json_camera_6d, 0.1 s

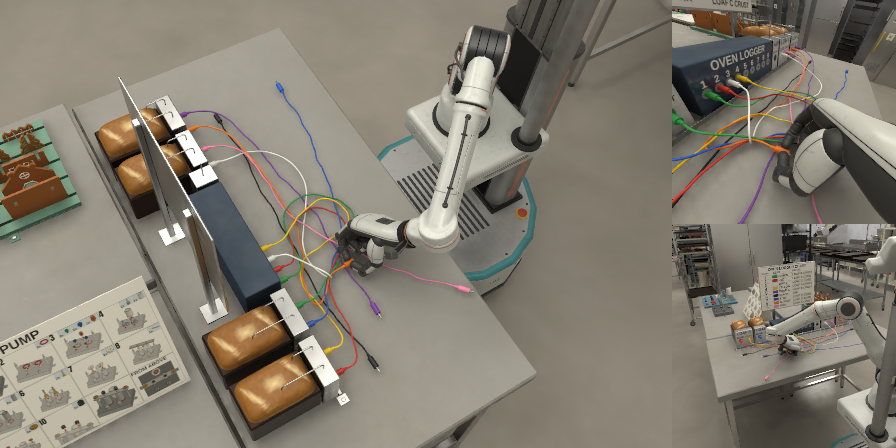R 33 99 1779, -38 68 63, -61 -69 38, 0, tips 25 53 154, 26 79 156, 9 62 98, -14 57 88, -30 57 79. Base. Camera 1583, 4 -51 -86
{"arm": {"position": [0.033, 0.099, 1.779], "rotation": [-0.694, 0.245, -0.677, -0.613, -0.694, 0.378], "gripper": 0.000, "thumb": [0.025, 0.053, 0.154], "index": [0.026, 0.079, 0.156], "middle": [0.009, 0.062, 0.098], "ring": [-0.014, 0.057, 0.088], "little": [-0.030, 0.057, 0.079]}, "base": [0.000, 0.000, 0.000]}

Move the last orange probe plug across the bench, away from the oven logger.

{"arm": {"position": [0.034, 0.095, 1.773], "rotation": [-0.699, 0.235, -0.675, -0.606, -0.695, 0.386], "gripper": 0.000, "thumb": [0.026, 0.063, 0.150], "index": [0.028, 0.070, 0.152], "middle": [0.009, 0.062, 0.094], "ring": [-0.014, 0.058, 0.084], "little": [-0.030, 0.058, 0.076]}, "base": [0.000, 0.000, 0.000]}
